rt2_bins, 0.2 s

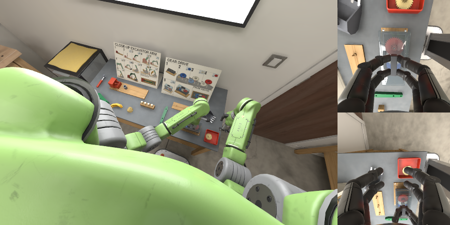R 447 -229 149, 0 0 -100, -100 -5 0, 45, tips 19 -30 146, 18 31 147, -18 31 147, -18 -31 147. L 397 -31 99, 0 0 -100, -100 -5 0, 7, tips 18 12 146, 18 -11 146, -18 -11 146, -18 12 145. Base. Camera 88 23 866, 39 16 -91, 38 -93 0

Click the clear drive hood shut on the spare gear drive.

0 128 128 128 128 128 128 163 128 128 128 128 128 128 128 128 128 128 128 128 128 129 128 128 128 128 255 128 128 128 128 128 128 128 128 128 128 128 128 128 128 128
